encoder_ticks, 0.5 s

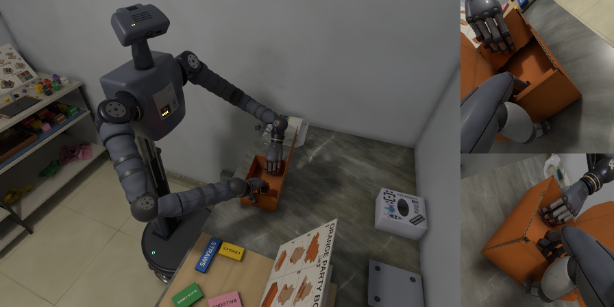R joints 55 34 -78 88 86 -39 -64, 537 -33 949, 35 13 -93, -14 99 9, 46, tips 15 21 124, 21 82 125, 4 82 125, -12 80 122, -28 81 109. L joints 32 36 -40 83 79 -70 -65, 514 179 917, 4 -1 -100, -10 100 -2, 25, tips 15 -26 125, 21 -67 125, 4 -67 125, -12 -67 122, -28 -69 109. Torso joints 845. Base. Camera 794 -743 1875, -35 66 -67, 89 45 -3
2672,2437,1159,3053,3028,1606,1317,46,15,21,124,21,82,125,4,82,125,-12,80,122,-28,81,109,2413,2462,1596,2995,2950,1252,1310,25,15,-26,125,21,-67,125,4,-67,125,-12,-67,122,-28,-69,109,845,0,0,2048

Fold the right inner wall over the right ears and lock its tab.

2631,2467,1168,3081,2999,1683,1261,36,15,27,124,21,78,125,4,78,125,-12,76,122,-28,78,109,2410,2458,1588,2986,2939,1256,1307,29,15,-27,124,22,-75,126,4,-66,125,-12,-67,122,-27,-70,109,845,0,0,2048
